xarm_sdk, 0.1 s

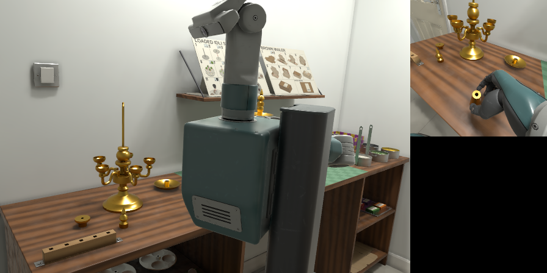R 331 -345 55, 6 50 -86, 100 -10 1, 21, tips 15 21 124, 16 72 125, 6 44 75, -10 40 66, -22 39 59. Base. Camera -235 632 534, 48 -85 -21, -86 -50 5
arm.set_servo_cartesian([330.7, -345.0, 54.6, 179.5, -30.2, 84.5])
arm.set_gripper_position(190)
arm.move_thumb(15.3, 21.5, 124.3)
arm.move_index(15.6, 72.2, 125.3)
arm.move_middle(6.2, 43.6, 74.5)
arm.move_ring(-9.5, 40.2, 65.8)
arm.move_little(-21.6, 38.7, 59.2)
base.move(0.0, 0.0, 0.0)

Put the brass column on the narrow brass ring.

arm.set_servo_cartesian([330.8, -345.3, 46.3, 179.5, -30.3, 84.6])
arm.set_gripper_position(94)
arm.move_thumb(16.3, 31.5, 122.3)
arm.move_index(16.6, 62.2, 123.4)
arm.move_middle(6.1, 43.7, 72.5)
arm.move_ring(-9.5, 40.2, 64.8)
arm.move_little(-20.6, 39.7, 58.2)
